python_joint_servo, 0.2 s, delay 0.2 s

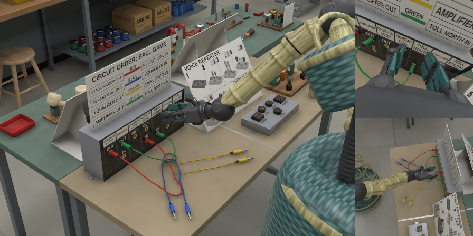R joints 127 37 24 113 -17 35 142, 867 -208 184, 87 32 -37, 35 -94 1, 50. Torso joints 689. Camera -275 743 1139, 63 -55 -55, -66 -75 0
arm.servo_j([2.213, 0.647, 0.413, 1.980, -0.298, 0.615, 2.480])
arm.gripper.move(0.050)
torso.move(0.689)

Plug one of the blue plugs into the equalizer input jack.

arm.servo_j([2.188, 0.844, 0.569, 1.968, -0.614, 0.239, 2.487])
